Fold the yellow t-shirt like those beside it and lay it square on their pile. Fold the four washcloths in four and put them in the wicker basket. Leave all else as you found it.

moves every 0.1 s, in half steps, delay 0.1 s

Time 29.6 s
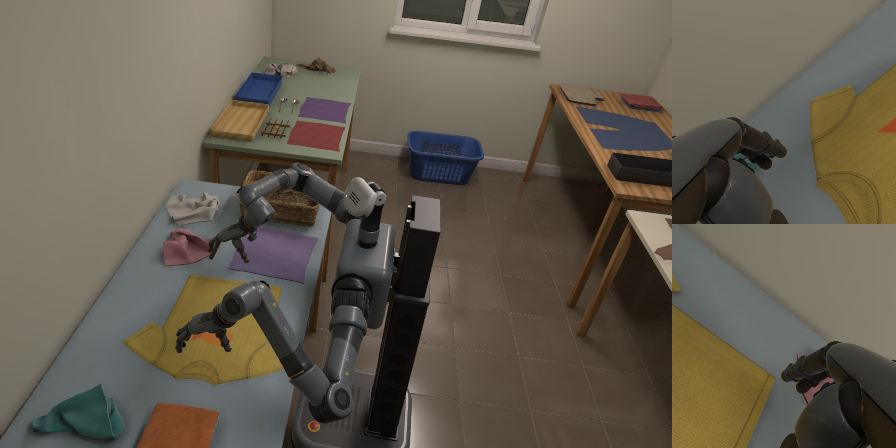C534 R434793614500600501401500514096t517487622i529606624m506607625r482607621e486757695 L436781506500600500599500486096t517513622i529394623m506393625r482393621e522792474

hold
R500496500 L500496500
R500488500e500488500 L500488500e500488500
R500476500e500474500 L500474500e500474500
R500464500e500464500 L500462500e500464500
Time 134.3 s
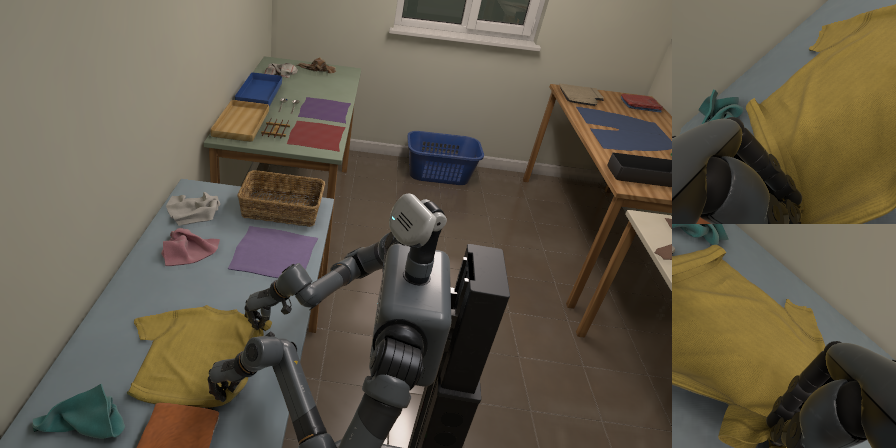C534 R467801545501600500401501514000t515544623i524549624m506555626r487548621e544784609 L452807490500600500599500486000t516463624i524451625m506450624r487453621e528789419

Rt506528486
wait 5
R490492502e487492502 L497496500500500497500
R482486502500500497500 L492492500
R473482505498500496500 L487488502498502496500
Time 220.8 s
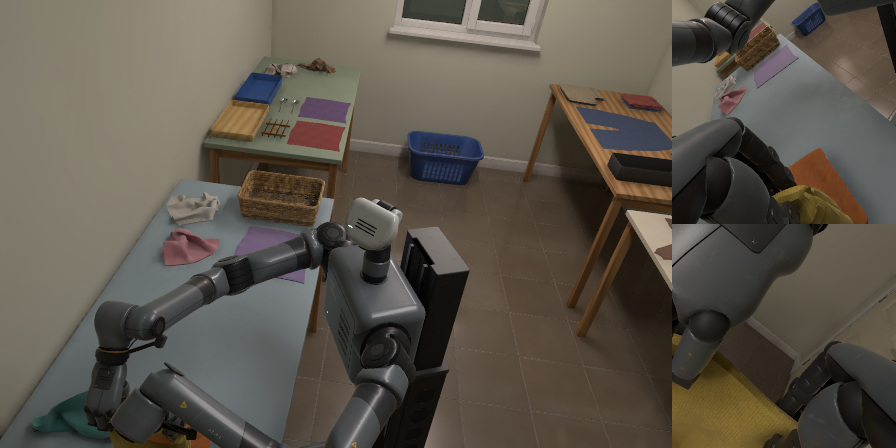C534 R409756422500600500489500401005t516528623i524549624m506549626r487548621e454732520 L438757419500600500496500400003t515464624i524444625m506443625r487449622e516736388

R500548497493502502500 L500548494492504500500
R500552514487502502500 L500552514489502500500e507510498
R499550530484502502500 L502548530484500502500
R504542551483500500500e481570584 L507540551482500502500
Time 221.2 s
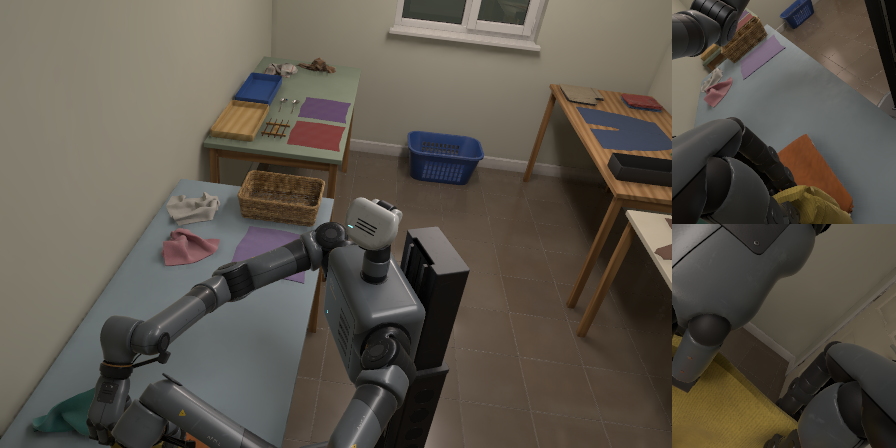C534 R409767423499600492487492401005t516528623i524549624m506549626r487548621e452744527 L438767421500600492495492400003t515464624i524444625m506444625r487449621e518738388

R508536568482500502500 L510534568482500502500
R509534572482500502500 L509532572482500502500
R507536565483498500500 L507534565482500502500
R506536558483498500500 L507534556483500503500
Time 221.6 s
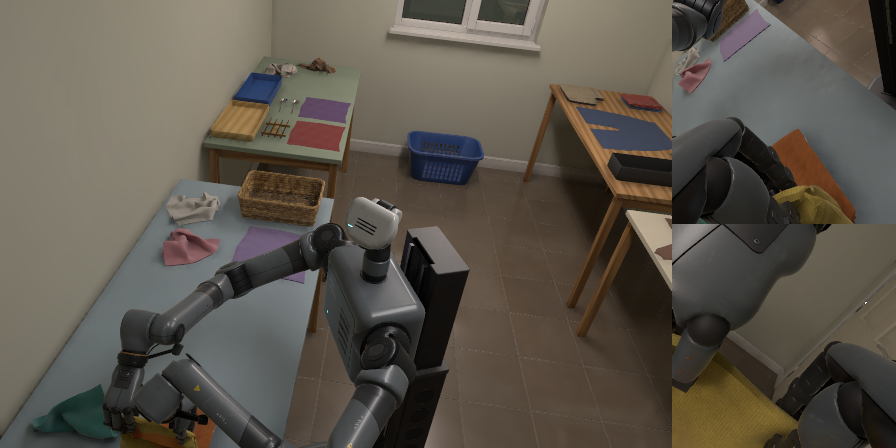C534 R410774437497598479488479403005t516528623i524549624m506549626r487548621e451759547 L440775434499598478495478403003t515464624i524445625m506444625r487449621e515741389

R504536554483500500500 L506536552484500502500
R504538551483500500500 L506536552484500502500
R504536551483500500500 L504534551484500502500
R506534549484498502500 L504532548484500502500
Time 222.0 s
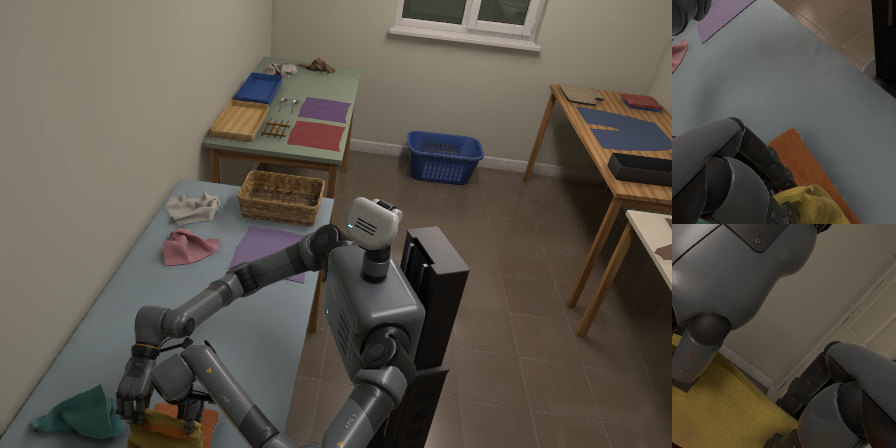C534 R411782448496594466488466407005t516528623i524549624m506550626r487548621e456770562 L441783445497594466495466406003t515464624i524445624m506444625r487449621e511744392

R506532547486498500500 L506532547484500502500
R504532542486500500500 L507530542486500503500
R504530540487500502500 L505528538487500502500
R504528537489498500500 L504528537489500500500
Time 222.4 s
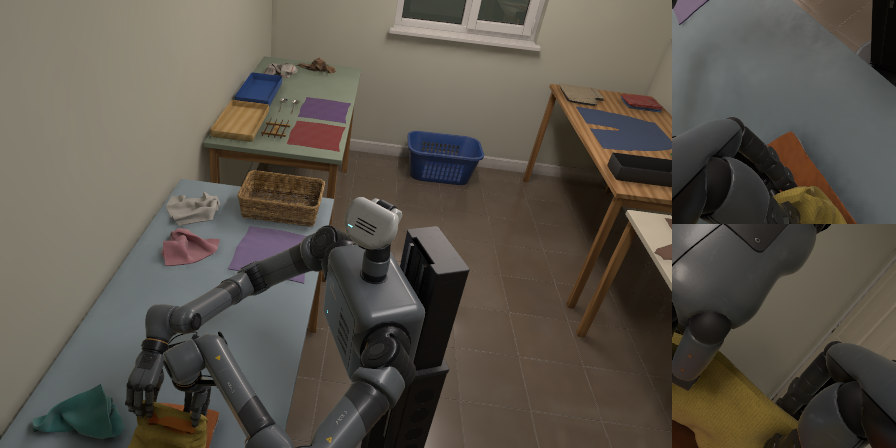C534 R412789457495590457488456411005t516528623i524549624m506550626r487548621e463777572 L442789454496590457496456410003t515464624i524445624m506444625r487449621e506746397

R502526535489500500500 L504526537489500500500
R504524531489500500500 L504522534490500502500
R504522528492500500500 L504520528490500502500
R504520525493500502500 L505520524493500502500
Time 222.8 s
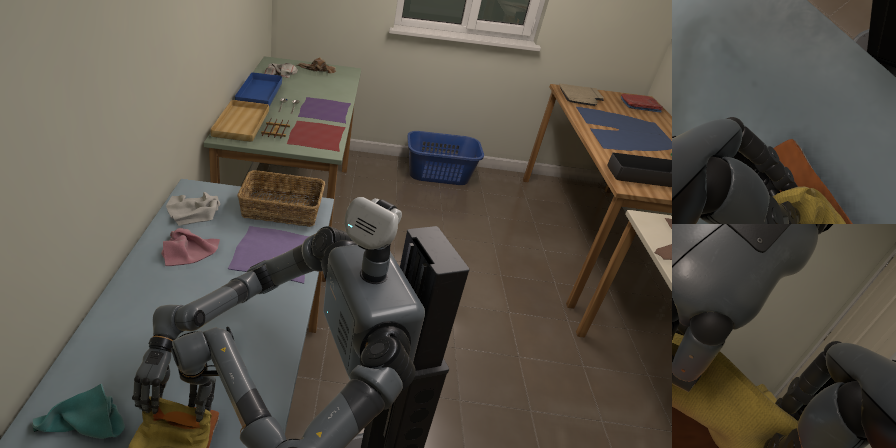C534 R413794464495586450488450414005t516528623i524549625m506550626r487548621e469781579 L442794461496586449496449414003t515464624i524445624m506444625r487450621e501748401

R502516521493500502500 L503516520493502502500
R502508513 L502508513
L500502506
hold
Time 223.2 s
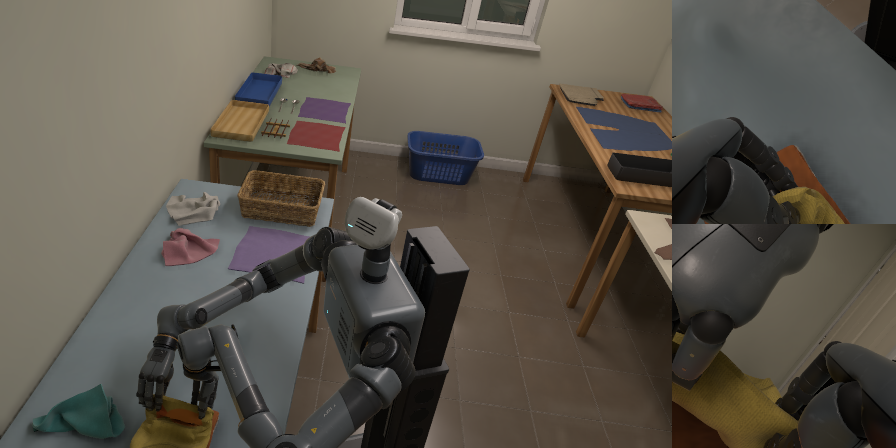C534 R413796467494585447489447416005t516529623i524549625m506550626r487548621e471782581 L442796464495584447495446416003t515464624i524445624m506444625r487450621e499749403

hold
hold
hold
hold
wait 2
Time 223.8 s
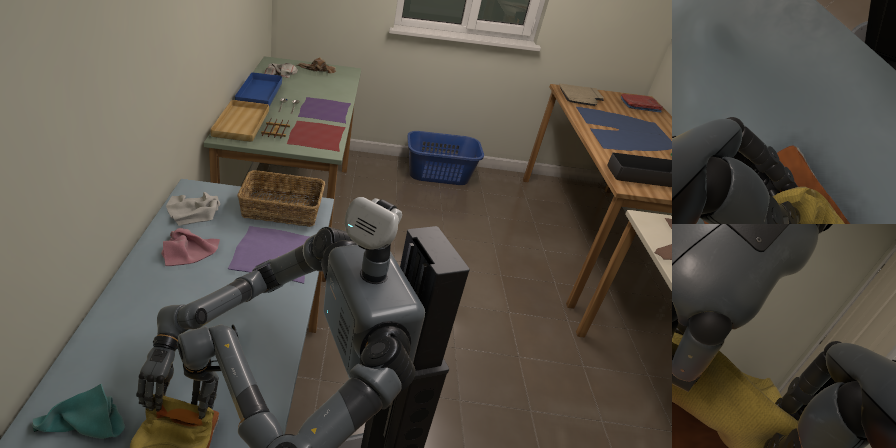C534 R413796466495585447489447416005t516529623i524549625m506550626r487548621e471782581 L442796464495585447495447415003t515464624i524445624m506444625r487450621e499749403

hold
R500506506496498499500 L500504506497498500500
R500512511493498499500 L500510511493498502500
R502516518492500500500 L500516517490500502500
R502516521487500502500 L502516521490500502500
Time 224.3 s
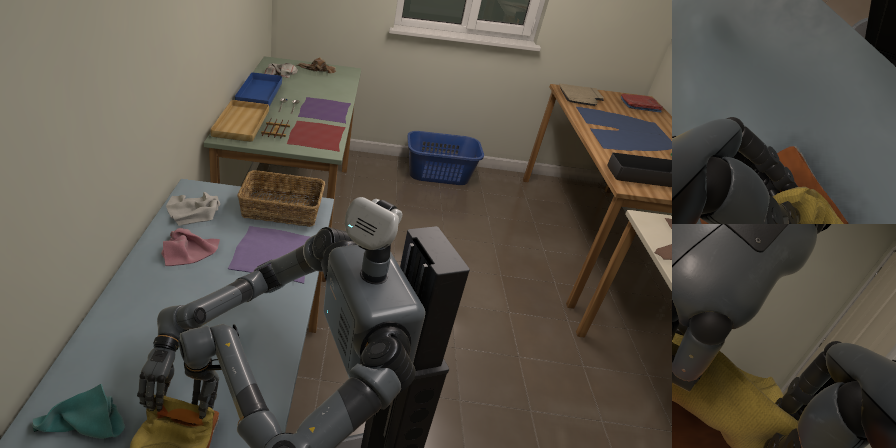C534 R413798468495583444489444418005t516529623i524549625m506550626r487548621e473784583 L442798465495582443496443418003t515464624i524445624m506444625r487450621e497750405

R502518524486500500500 L505518524487500502500
R502522524486498500500 L502520524484500502500
R503520523484498502500 L502520524484500502500
R502518521484500502500 L502518524486500500500
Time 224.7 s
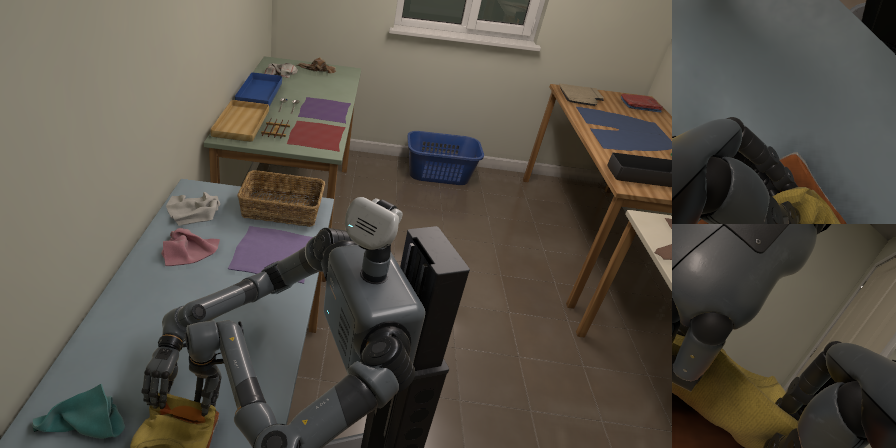C534 R413802473495576435490435425005t516529623i524549625m506550626r487548621e479787585 L443802470494576435497435424003t515464624i524445624m506444625r487450621e493751411

R502516518486500500500 L503516520487500502500
R502512516489500500500m500488493 L502512516490500502500
hold
R500502503
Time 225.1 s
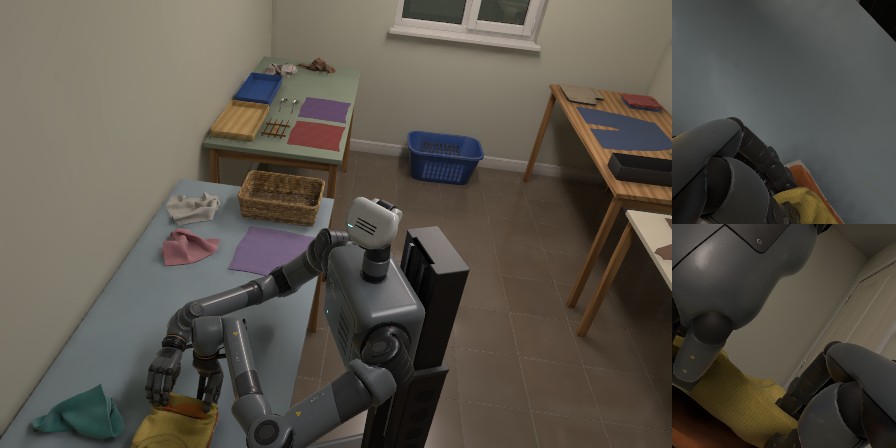C534 R414804476494571429490429430005t516529623i524550625m506550626r487548621e484790585 L443805473494571430498430429003t515464624i524445624m506444625r487450621e490751416

hold
hold
hold
hold
hold
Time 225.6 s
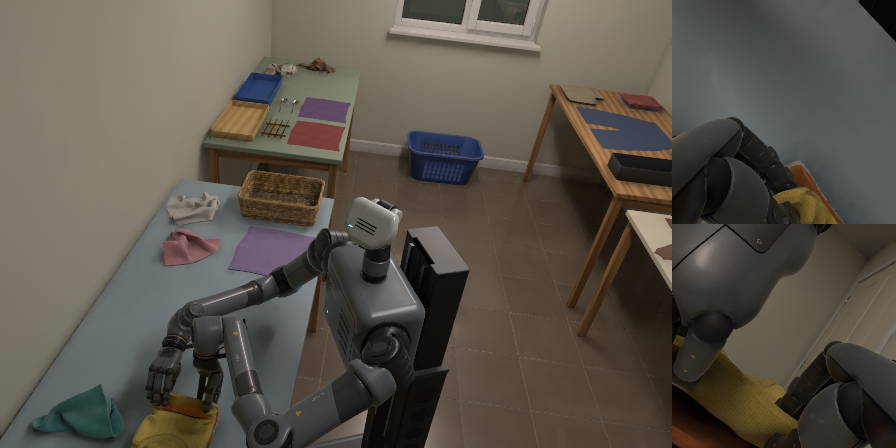C534 R414804476494571430490429430005t516529623i524550625m506550626r487548621e483790585 L443805473494571430498430429003t515464624i524445624m506444625r487450621e490751416

hold
Rt504530489m500489493 Lr500501500
Rt503522493i499491496m500497496r499507501 Lt504480492i499508496m500503497r500495501
Rt501503499i501511501m500513499r499516501 Lt502501499i501492500m500490500r499487501
Rt501489501i502522501m500519499r498527501 Lt502516500i501486500m500487499r498477500
Rt501486501i502521500m500521499r498519500 Lt502521500i502482500m500483500r498483499
Rt501486500i502517498m500516499r499508499 Lt501519500i501484500r499491499
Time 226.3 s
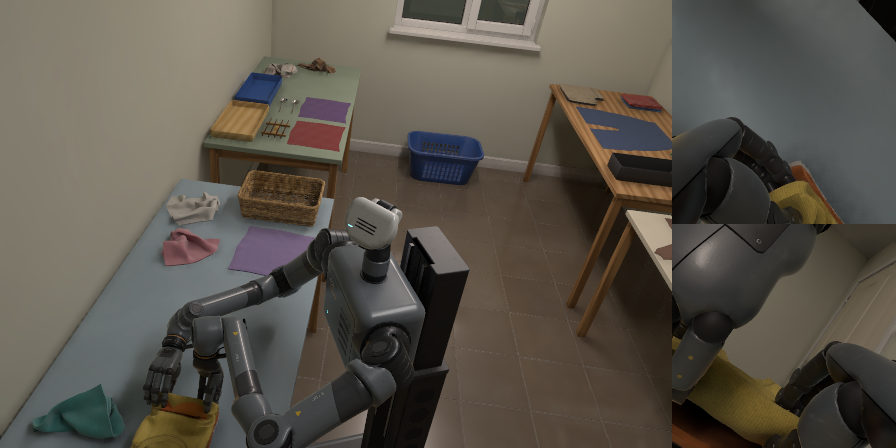C534 R414804476494571430490429430029t517524624i525569626m506569625r485572622e483790585 L443805473494571430498430429029t517476624i525431624m506430624r485429622e490751416

Rt500492500i501508499m500507500r500504499 Lt500507500i501492500r499494499
Rt500493500i500503500 Li500498500m500499500
Rt499494500 Lt500498500r500497500
Ri500499500
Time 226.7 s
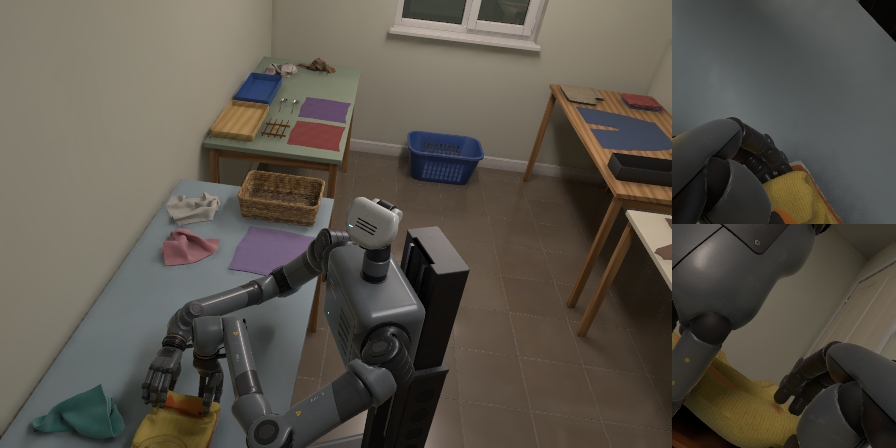C534 R414804476494571430490429430041t517519623i526576625m506576625r485576621e483790585 L443805473494571430498430429042t517482623i526424624m506424624r485424621e490751416

Rt499494501
R501500501 L500500503
R502500504 L500498506
R500500506 L500498506
R502500507 L502498507
R502498510 L502498510
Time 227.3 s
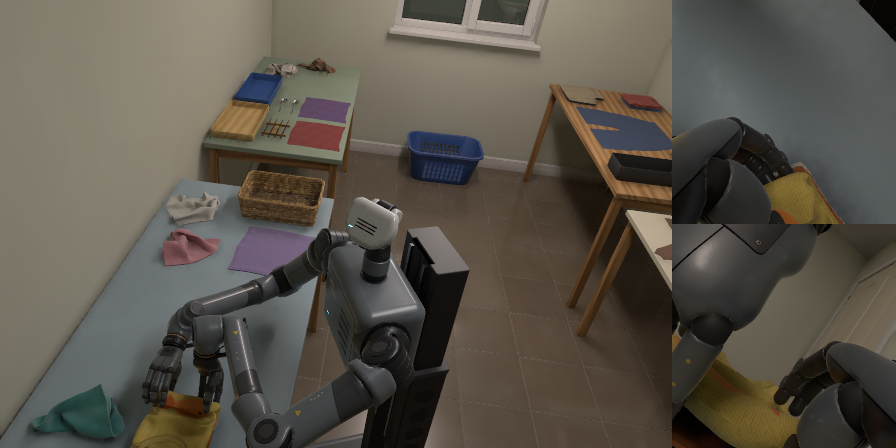C534 R414804477494571430490430430044t516515624i526576625m506576625r485576621e484790586 L443805474494571430498430429042t517482623i526424624m506424624r485424621e489751416

R502496510t500502500 L503496511
R503496514t501504500 L503496514
R503496517 L503498517
R503496520 L503498520
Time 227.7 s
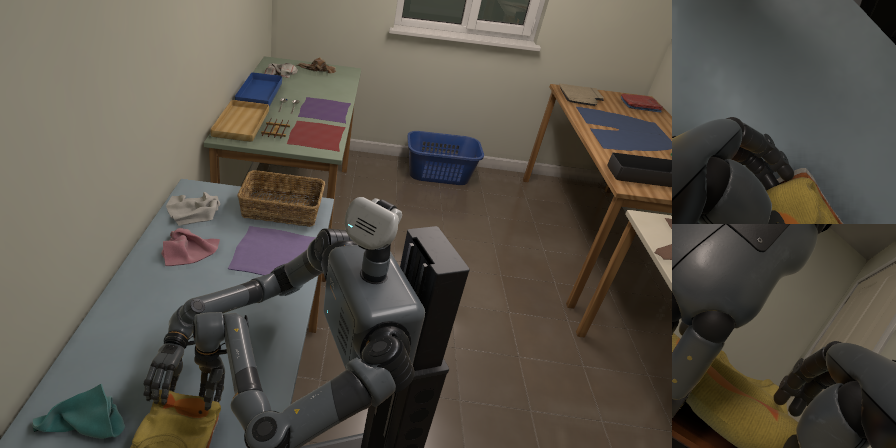C534 R414803480494571430490429430043t517516624i526576625m506576625r485576621e485789588 L444804477494571430498430429042t517482623i526424624m506424624r485424621e488751418

R503498523 L503498523
R505496524 L504496525
R504492525 L505492527
R504490525 L505488527
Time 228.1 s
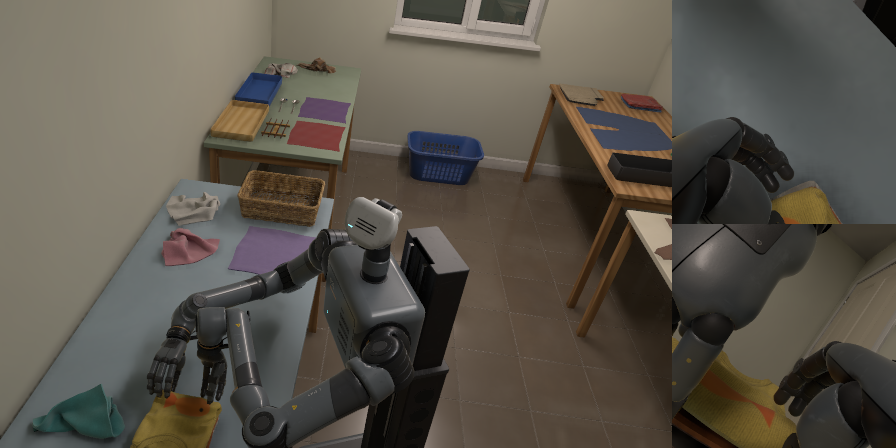C534 R415803485494571430490429430042t517517624i526576625m506576625r485576621e487789591 L444803482494571430498430429042t517482623i526424624m506424624r485424621e486751422

R503488523 L503488523
R502492513
R502498504 L500498503
hold
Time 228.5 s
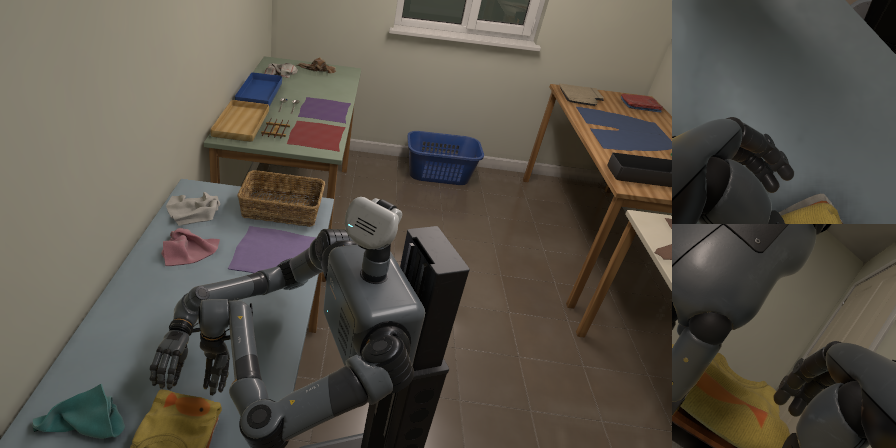C534 R415801489494571430490429430042t517517624i526576625m506576625r485576621e489789593 L445801486494571430498430429042t517482623i526424624m506424624r485424621e485751424

hold
Le496486499
Le490456493
Le483424495
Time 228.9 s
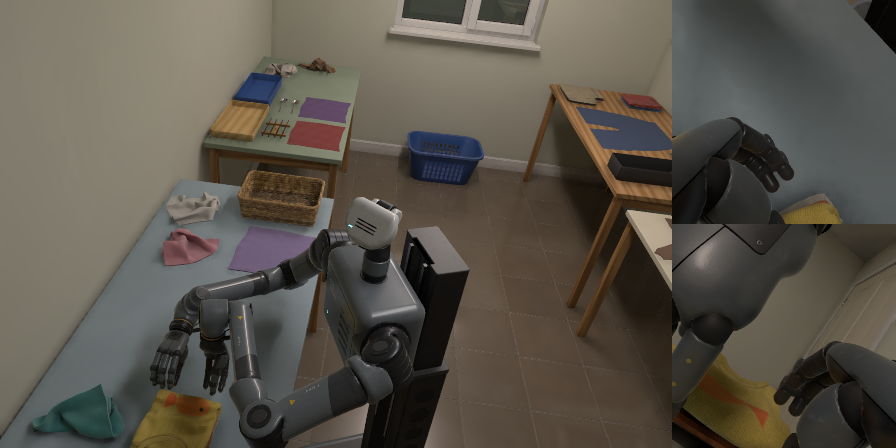C534 R416801488494571430490429430042t517517624i526576625m506576625r485576621e489788593 L445802486494571430498430429042t517482623i526424624m506424624r485424621e484747424

L501500501e482414502
L501500501500500500500e485410507
Re499500501 L503500500e488410513
Le492412520
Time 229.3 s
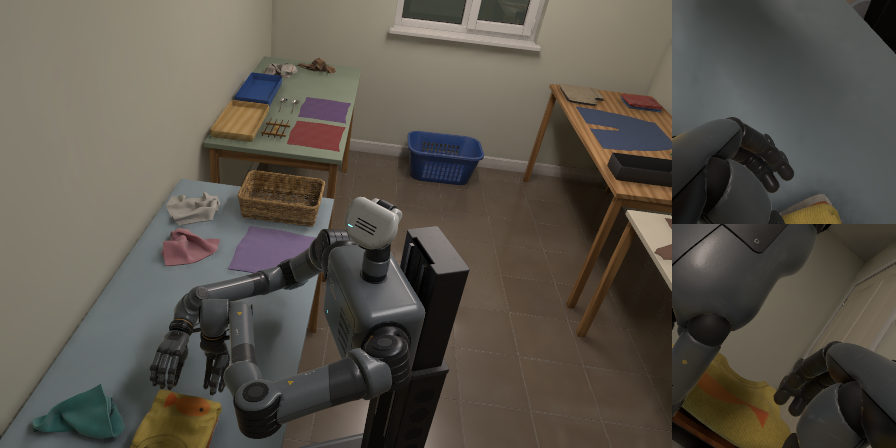C534 R416801488494571430490429430042t517517624i526576625m506576625r485576621e488789593 L445802486493571430498429429042t517482623i526424624m506424624r485424621e481728425

Le496414524
Le498418534
L500502500e501420542
Le504424548
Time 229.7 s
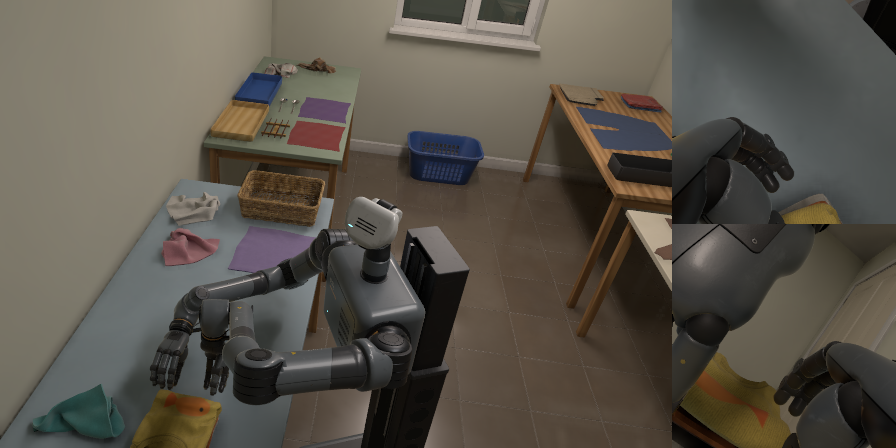C534 R416801488494571430490429430042t517517624i526576625m506576625r485576621e488788593 L445801486493571430498430429042t517482623i526424624m506424624r485424621e480709432

L501500499e507428554
Re493492507 L501498499500500500500e510438553
Re482476522 Le507464534
Re473462532 L500500500
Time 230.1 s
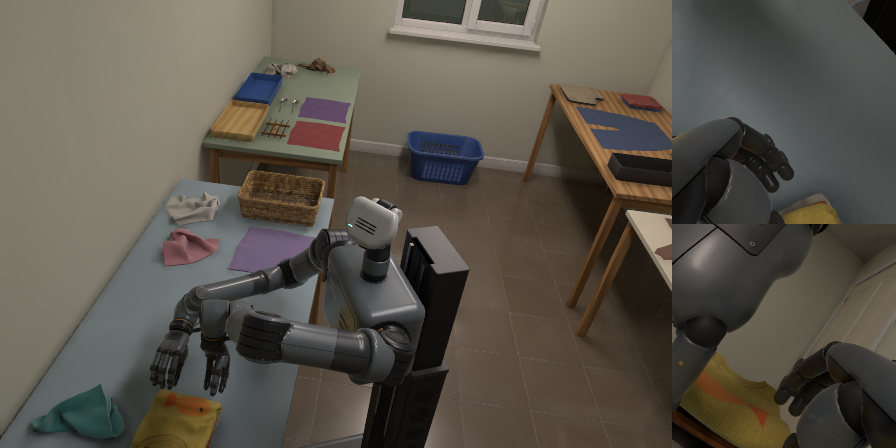C534 R416801488494571430490429430042t517517624i526576625m506576625r485576621e487786595 L445801486493571430498429429042t517482623i526424624m506424624r485424621e482697442

Re468454533
R499498499e467452532
Re470452526
R502494507504502498500 L504492501503498500500
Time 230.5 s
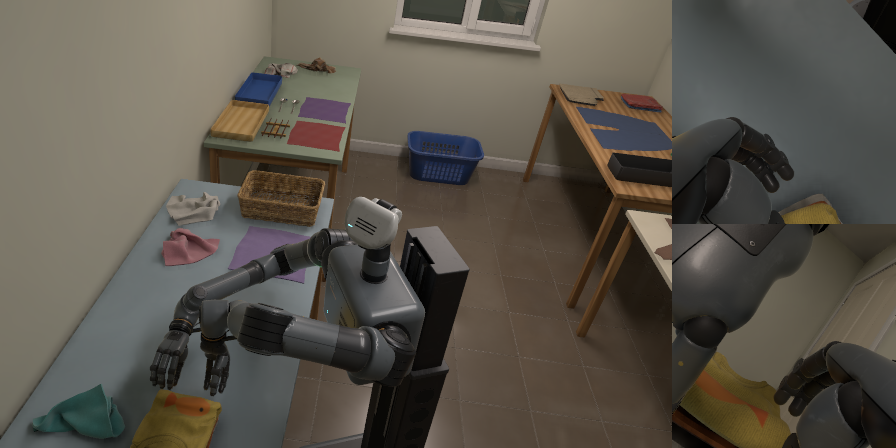C534 R415801488494571430490430430042t517517624i526576625m506576625r485576621e480776602 L445802486493571430498430429042t517482623i526424624m506424624r485424621e482697442

R503486514508504497500 L507482504509496503500e506494476
R505476518511508494500 L509474505514494505500e513490463
R508472521514510494500 L511472505516492507500
R506470525518512492500 L511468505519492507500
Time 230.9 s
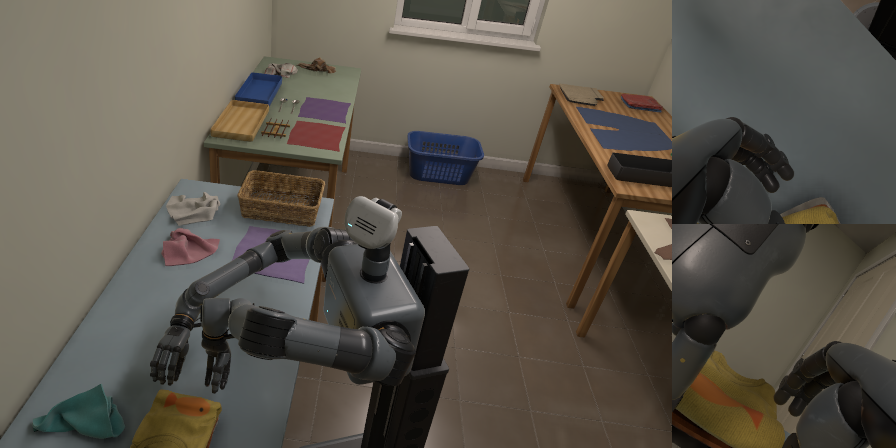C534 R416798492494576435484435426042t517517624i526576625m506576625r485576621e478766609 L446798487494576435502435424042t517482623i526424624m506424624r485424621e485694436

R508468529520512491500 L513466504520490508500
R508468532521514492500 L513466501521488509500
R511470535521516492500 L514470500523488508500
R511470541520518491500 L513474495523484508500
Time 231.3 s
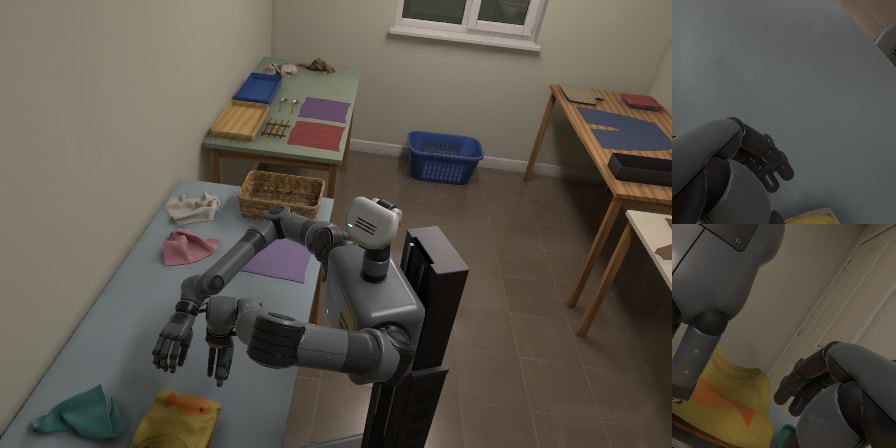C534 R418791499492585447474447419042t517517624i526576625m506576625r485576621e476745617 L449791488493585447512448415042t517482623i526424624m506424624r485424621e491690426

R512472542515518490500 L511478494521480509500
R514472543514520491500 L510478493521476509500e536480462
R517472546513522493500 L511478491523474508500e540482461
R518472548514522494500 L512480487523474508500
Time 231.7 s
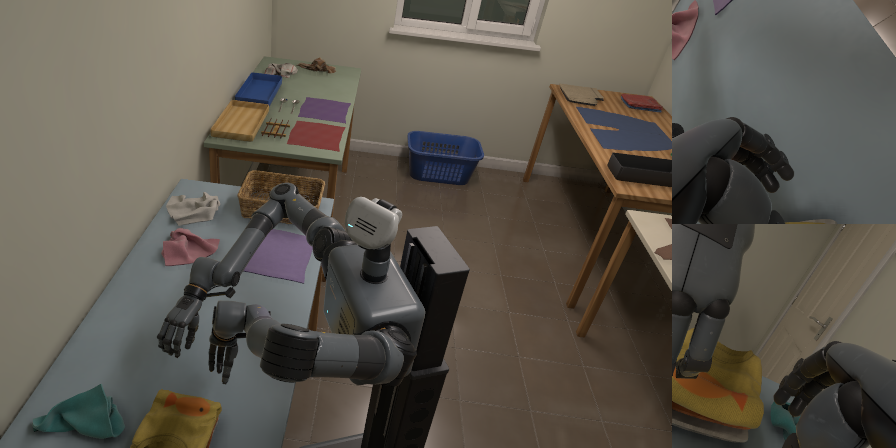C534 R421785508492591459459459418042t517517624i526576625m506576625r485576621e483731622 L451786487494592461528464411042t517482623i526424624m506424624r485424621e499686417

R518474548515522493500 L512482484523476508500
R517474549514522491500 L511480483523476511500
R518476550514522491500 L509482481523474511500
R518476550515520493500 L509486481523474508500
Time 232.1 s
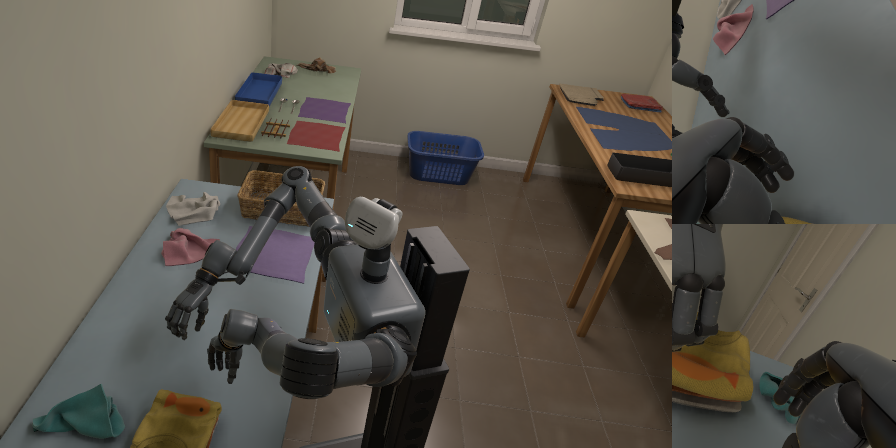C534 R424780520491595470444470423042t517517624i526576625m506576625r485576621e492713624 L454782485493597476546482413042t517482623i526424624m506424624r485424621e509688406

R518476545514520494500e541362456 L509488479521476506500e547524451
R520480540511518494500e539370444 L505488480520478508500e543488480
R524490536511514491500e537402447 L502490480517480508500e539446515
R518488539510514493500e537430458 L505492480516482507500e536450517
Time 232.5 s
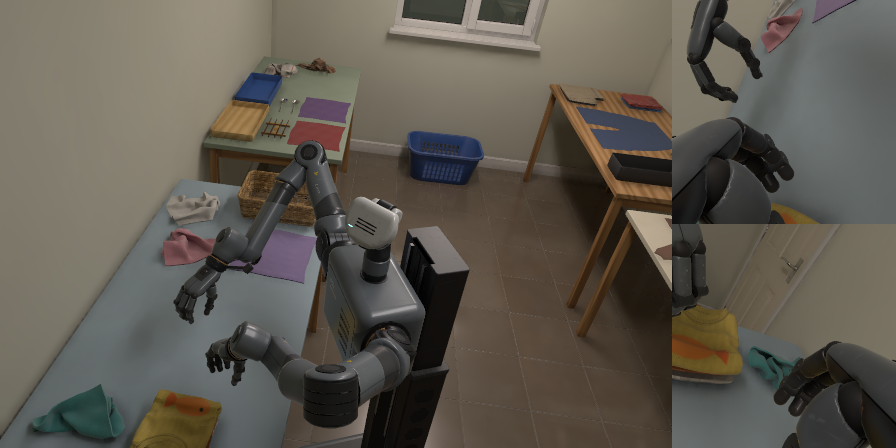C534 R429776530492598481433481429042t517517624i526576625m506576625r485576621e500688614 L455779481490599491562499421042t517482623i526424624m506424624r485424621e518685401

R517488543510516493500 L506494479517482505500e537484493
R518488545511518494500 L505494474519480507500e539510473
R519488538511518494500 L505494469519480507500e540522466
R519490538511516494500 L503496470519482507500e540528466
